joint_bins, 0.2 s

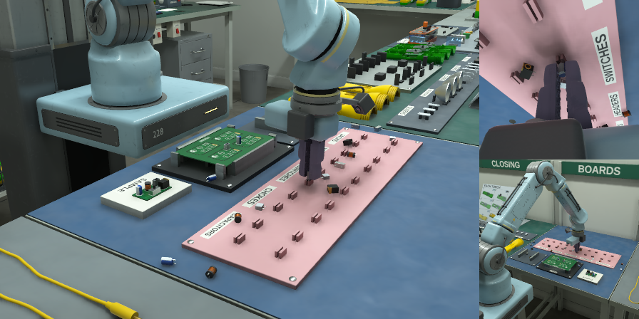R joints 8 44 -11 102 3 41 64, 562 -142 25, 0 0 -100, -98 20 0, 6. Torso joints 487. Base. Camera 839 -766 319, -50 78 -38, 84 54 0

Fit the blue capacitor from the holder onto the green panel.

132 122 133 132 120 129 131 0 128 128 128 128
